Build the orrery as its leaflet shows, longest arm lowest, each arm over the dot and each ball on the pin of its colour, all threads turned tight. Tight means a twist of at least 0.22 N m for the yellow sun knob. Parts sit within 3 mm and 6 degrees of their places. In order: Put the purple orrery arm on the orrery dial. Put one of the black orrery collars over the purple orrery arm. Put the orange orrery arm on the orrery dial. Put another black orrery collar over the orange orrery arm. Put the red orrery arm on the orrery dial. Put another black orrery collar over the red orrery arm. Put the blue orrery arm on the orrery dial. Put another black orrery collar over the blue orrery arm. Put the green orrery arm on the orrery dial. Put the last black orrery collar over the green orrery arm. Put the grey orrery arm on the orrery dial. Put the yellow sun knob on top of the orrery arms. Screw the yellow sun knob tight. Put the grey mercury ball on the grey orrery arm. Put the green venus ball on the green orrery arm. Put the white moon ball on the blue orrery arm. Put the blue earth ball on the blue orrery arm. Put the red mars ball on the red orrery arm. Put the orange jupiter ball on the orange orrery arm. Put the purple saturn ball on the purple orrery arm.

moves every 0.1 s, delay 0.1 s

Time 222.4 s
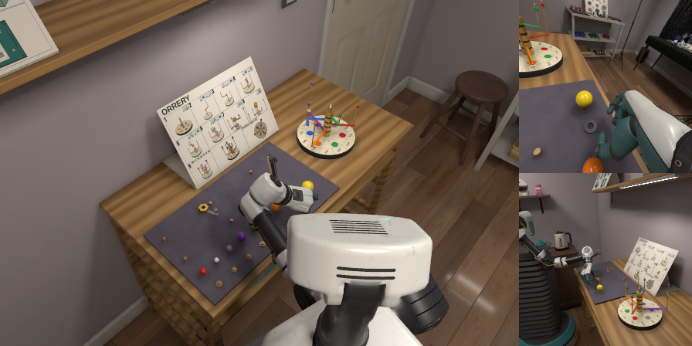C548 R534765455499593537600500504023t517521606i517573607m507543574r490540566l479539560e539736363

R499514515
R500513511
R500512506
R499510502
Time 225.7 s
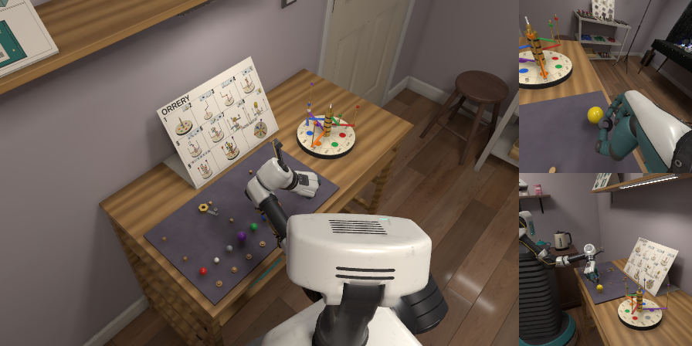C548 R539756466496593537599500510013t517526607i517565608m507545563r490542556l478542551e542732371

R539461523500486500500
R541462524500485500500
R541462524501485500500
R541461525501485500500
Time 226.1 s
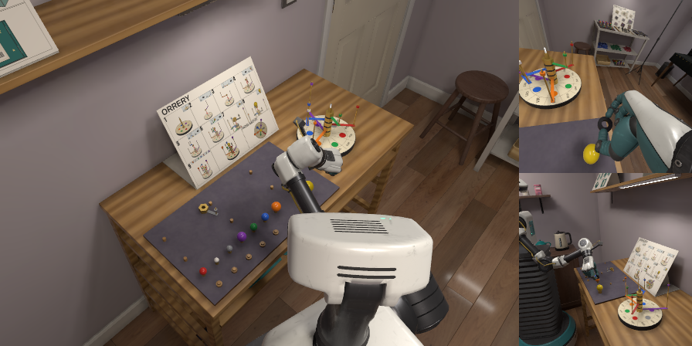C548 R555741476488593535595500530013t517526607i517565608m507545563r490543556l478542551e556730379

R539462524500486500500
R535466521500487500500
R531470518501489499500
R524477513501492499500
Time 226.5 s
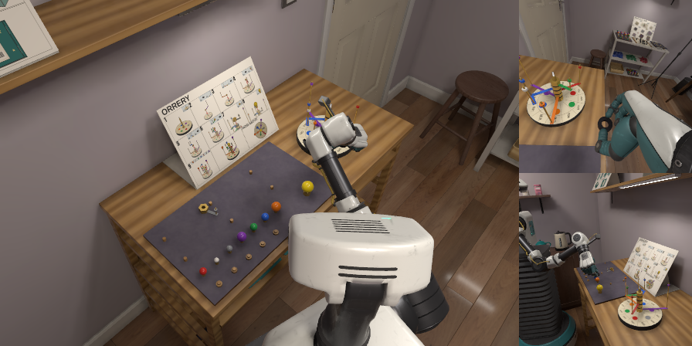C548 R570727485482593532588500548013t517526607i517565608m507545563r490543556l478542551e573723388

R516484508500494500500
R507491503
hold
hold
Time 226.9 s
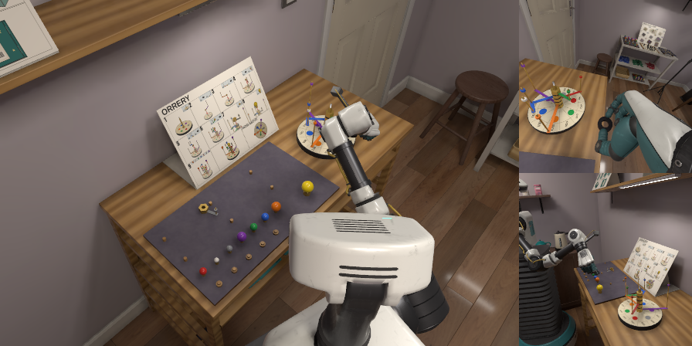C548 R576722489479593531584500554013t517526607i517565608m507545563r490543556l478542551e580718391

hold
R500498499 B500497502
B502489510
B504478520
B506468529
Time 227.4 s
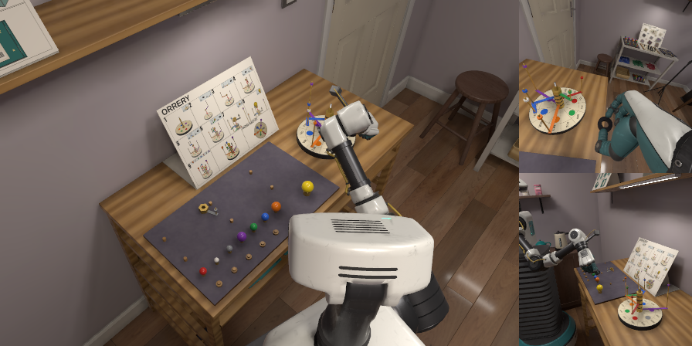C548 R574721490479593531583500555013t517526607i517565608m507545563r490543556l478542551e581718393

B507459537
Rt500506497 B508453542
B509451544
B510452544
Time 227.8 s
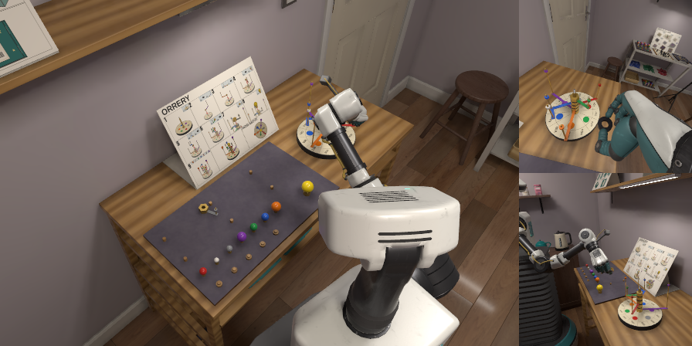C548 R568722506476593529577500564013t517526607i517565608m507545563r490543556l478542551e583717409

B509455541
B507461535
B505469528
B503480518
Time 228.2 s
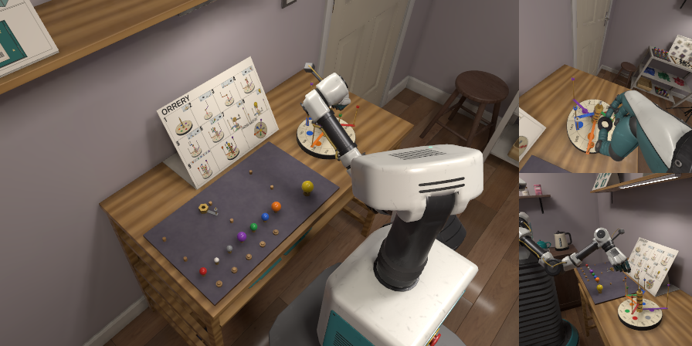C548 R556722524473593525569500573013t517527607i517565608m507545563r490543556l478542551e583718429

B502491508
hold
hold
hold
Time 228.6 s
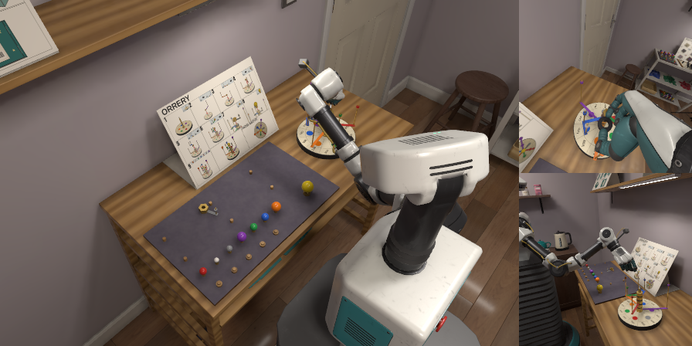C548 R552722527472593525566500575013t517527607i517565608m507545563r490543556l478542551e583718434

hold
hold
hold
hold
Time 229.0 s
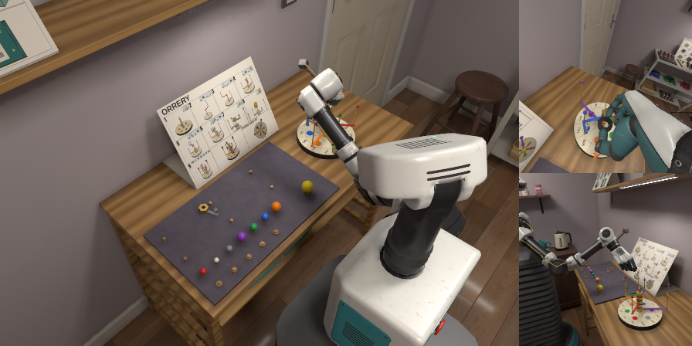C548 R553722527472593525566500575013t517527607i517565608m507545563r490543556l478542551e583718434

hold
hold
hold
R505500504500498500500
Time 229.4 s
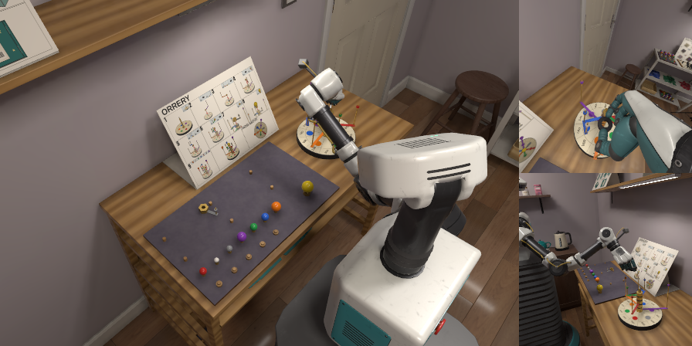C548 R552722527472593525566500575013t517527607i517565608m507545563r490543556l478542551e583718434

R511503510500495500500
R519506516500492500500
R523508521500489500500
R525508523501489500500
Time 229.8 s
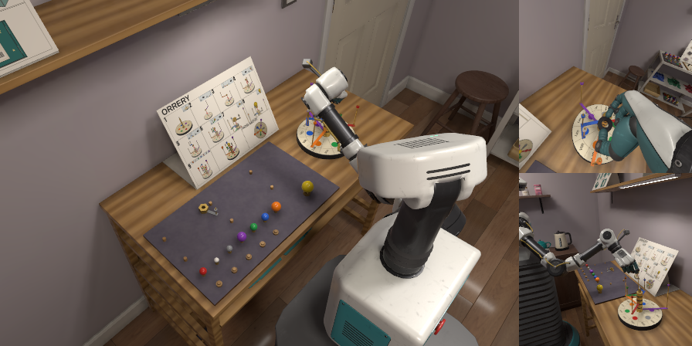C548 R556724531471593523561500579013t517527607i517565608m507545563r490543556l478542551e588716436

R523508521501489500500
R518505516501492500500
R512502510500495500500
R506500505500497501500
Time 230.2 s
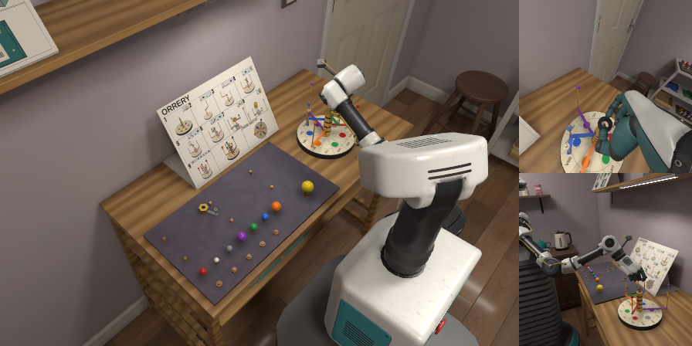C548 R565728540468593518549500587013t517527607i517565608m507545563r490543556l478542551e597712438

hold
R500498498501500500500
hold
hold
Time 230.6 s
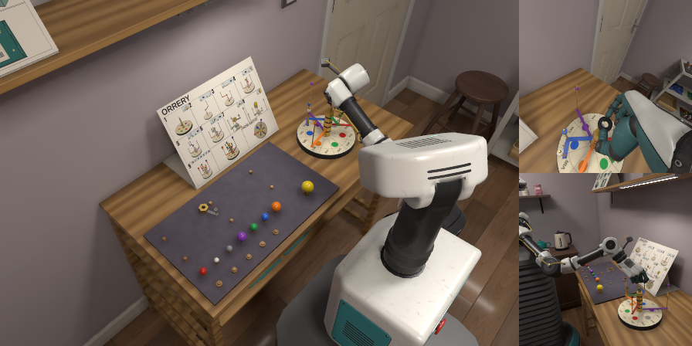C548 R567728542467593517547500588013t517527607i517565608m507545563r490543556l478542551e598711439

R500506499
R500514499
R500516498
R500513498
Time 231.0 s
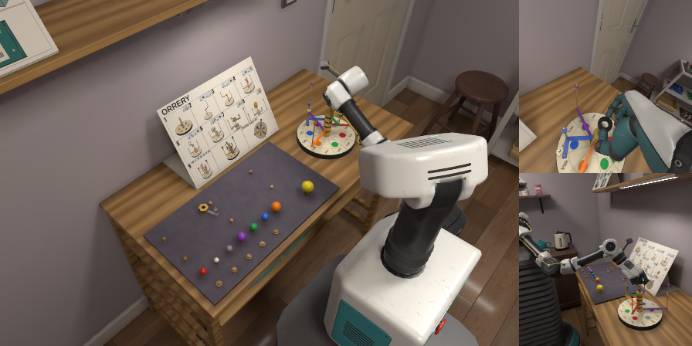C548 R567731542467593518547500588013t517527607i517565608m507545563r490543556l478542551e598712438

R500510498
R500509498
R500508498
R500508498
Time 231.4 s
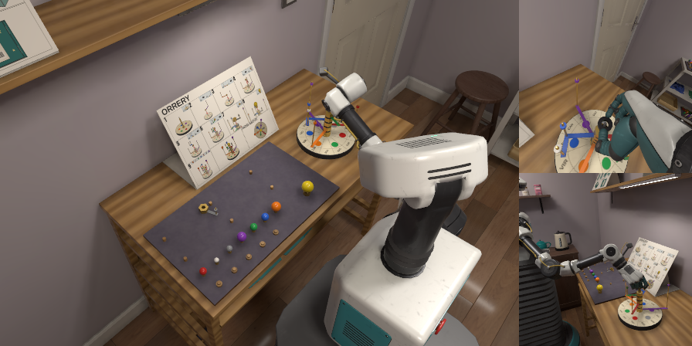C548 R567737542467593518547500588013t517527607i517565608m507545563r490543556l478542551e598714437

R500508499
R500508499
R500508498
R500506498
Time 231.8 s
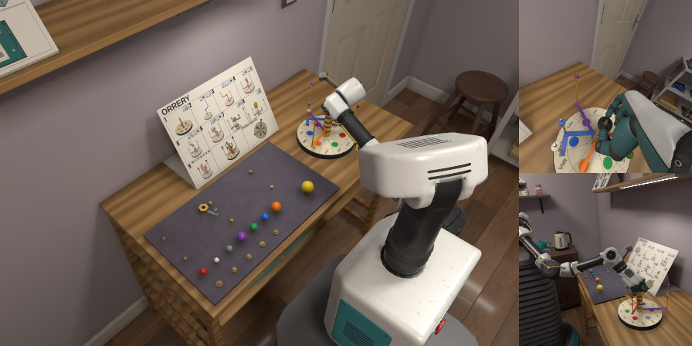C548 R567741542467593518547500588013t517527607i517565608m507545563r490543556l478542551e597715436

R500503498t499506496i501494498
hold
hold
hold
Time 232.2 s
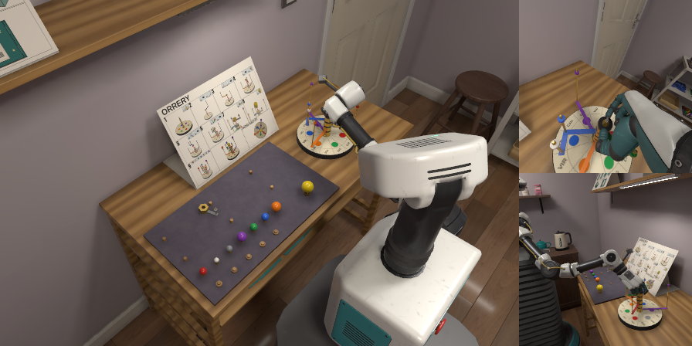C548 R567743542467593518547500588013t516527607i517566608m507545563r490543556l478542551e597716435

hold
hold
R501499498
hold
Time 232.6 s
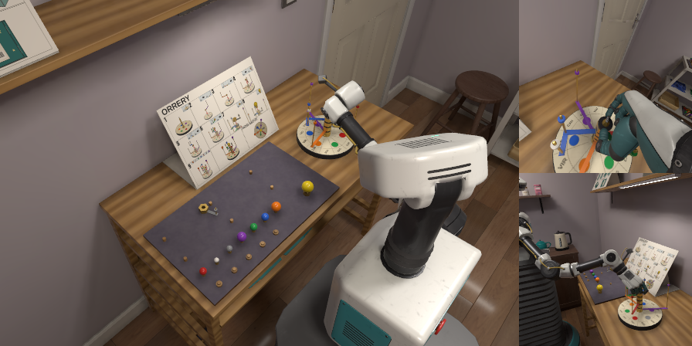C548 R567743542467593518547500588013t516527606i517566609m507545563r490543556l478542551e597716435

hold
Rt500502499i501496499
Rt499500500i500499500
Rt500498500i500502500
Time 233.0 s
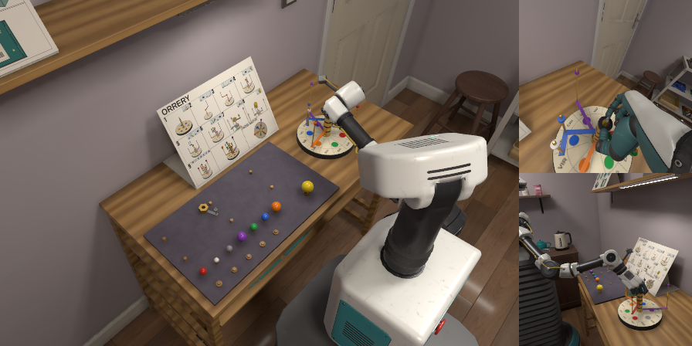C548 R567743542467593518547500588013t516527606i518566609m507545563r490543556l478542551e597716435

Rt499495501i499505500
Rt500493500i499508499m500499503r500499502l500499501
Rt500496499i499505499m500500506r500496504l501497503
Rt500499499m500500506r500499505l501498505
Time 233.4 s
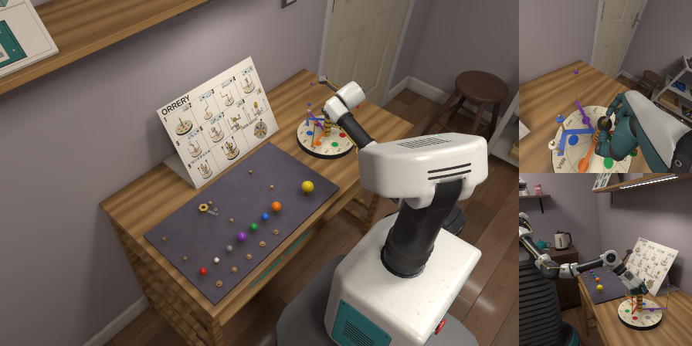C548 R567744542467593518547500588020t516523607i517570608m507544563r490543556l478541551e597716435

Rm500500506r500499503
R500492499t500501500m500499505r500501505
R500484499m500499504l500501503
R499472497500500499500l500500503
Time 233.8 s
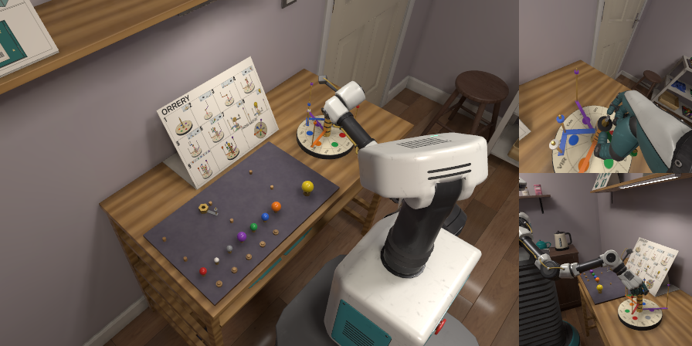C548 R567743542467593518547500588022t516522606i517573608m507544571r490541561l479539556e597715435

R496461494500499499500m500500502r500500502
R490459489499498498500
R482466481498497496500r500499501l500500501
R473480473497495494500r500499501
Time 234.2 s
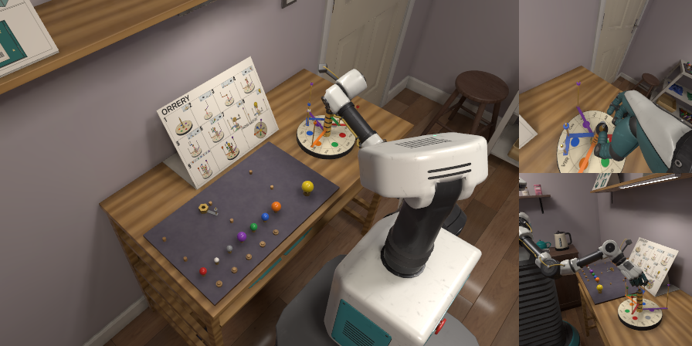C548 R565730540468593517546500589021t516522606i517573608m507543574r490541565l479539559e598712437

R465495465496493492500
R461506461495493491500
R460513459495493490500
R459515459496493490500
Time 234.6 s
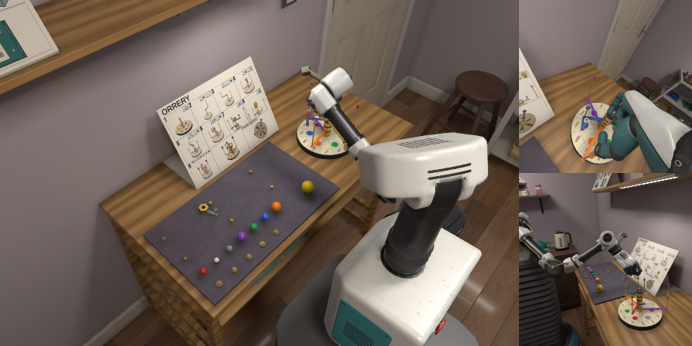C548 R553727527477597510539500592021t516522606i517573608m507543575r490540566l478539559e589717435

R459516458496492490500
R460516458496493490500
R461515459497493491500
R465517464498494492500
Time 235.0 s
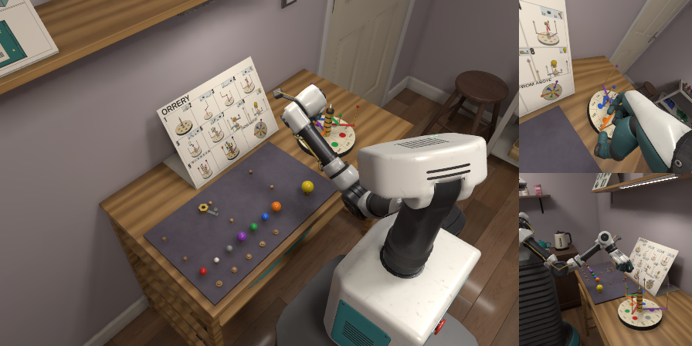C548 R537734510490599503529500596021t516522606i517573608m507543575r490540566l478539559e573726425

R473522472498495493500
R483523482498497495500
R492520491499498498500
R498514497
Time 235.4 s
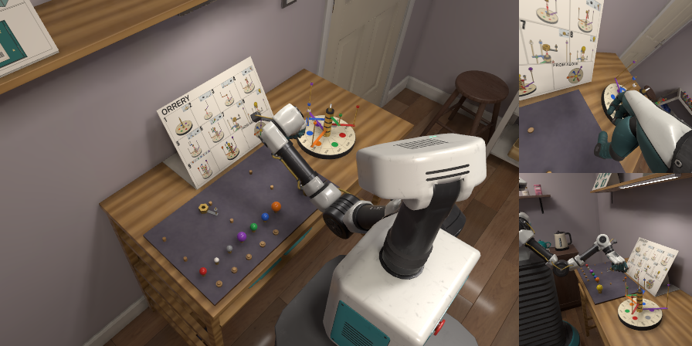C548 R526743499500600500523500597021t516522606i517573608m507543575r490540566l478539559e561730415

hold
hold
hold
R499498498
hold
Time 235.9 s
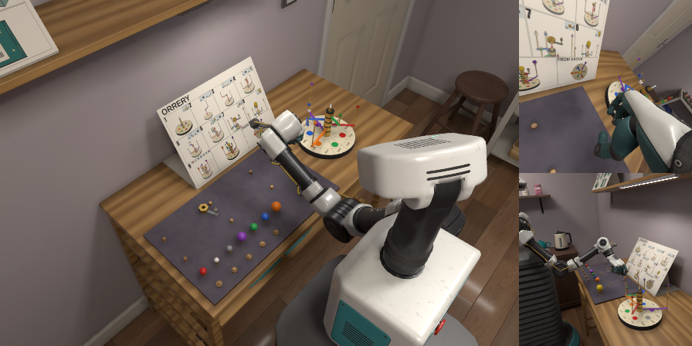C548 R525747498500600500522500598021t516522606i517573608m507543575r490540566l478539559e562732414

B500501505
B500505518
B500511535
B500515550
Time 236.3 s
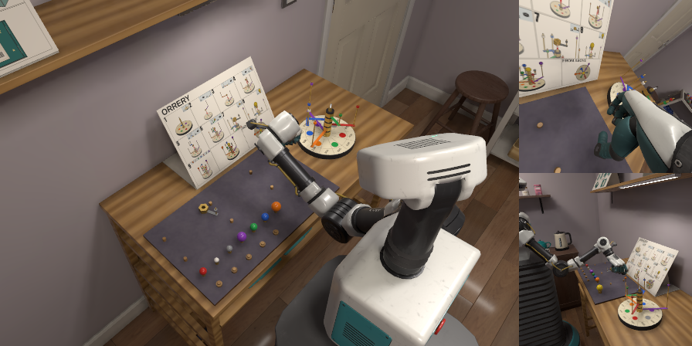C548 R521747497500600500520500598021t516522606i517573608m507543575r490540566l478539559e559732413

B500518558
B501517557
B501515549
B500510533
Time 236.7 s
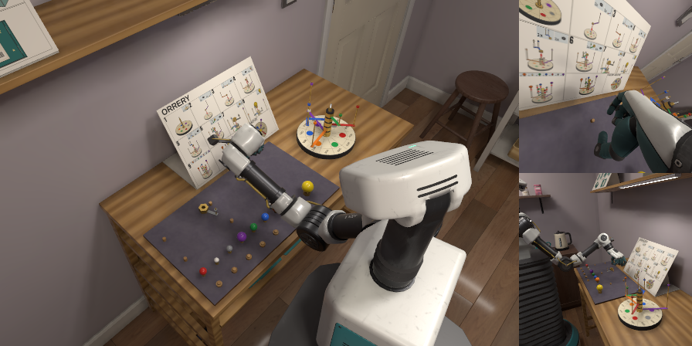C548 R489747482500600500503500600021t516522606i517573608m507543575r490540566l478539559e541732406

B500505517
hold
hold
hold
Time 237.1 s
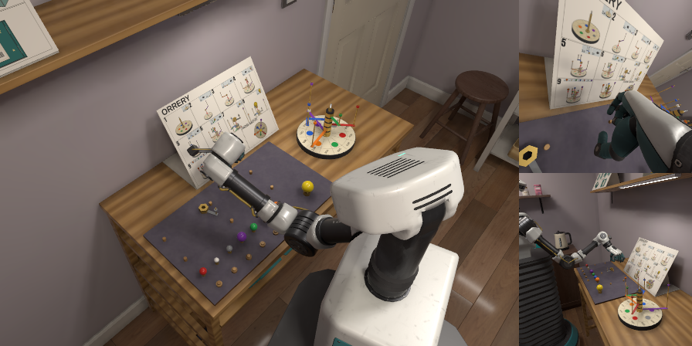C548 R478747476500600500497500600021t516522606i517573608m507543575r490540566l478539559e535732403

hold
hold
hold
hold
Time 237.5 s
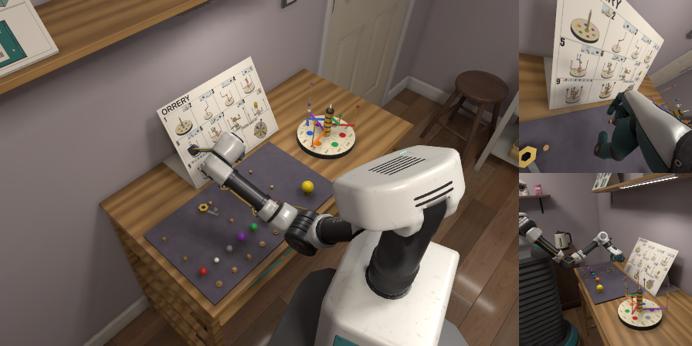C548 R478747476500600500497500600021t516522606i517573608m507543575r490540566l478539559e535732403

hold
R497502494500499500500
R494506488500498500500
R489512480500497500500
